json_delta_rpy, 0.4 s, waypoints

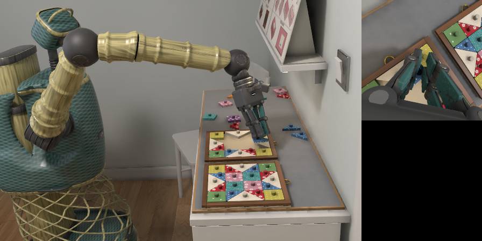R 898 -357 85, 30 -32 -90, -72 -70 0, 12. Base. Camera 905 -1588 629, -19 91 -37, 98 17 -9

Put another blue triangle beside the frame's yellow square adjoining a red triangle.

{"arm": {"position": {"x": 1.2, "y": 5.7, "z": -10.5}, "rotation": {"roll": 0.0, "pitch": 0.0, "yaw": -6.2}, "grip": 0.00}}
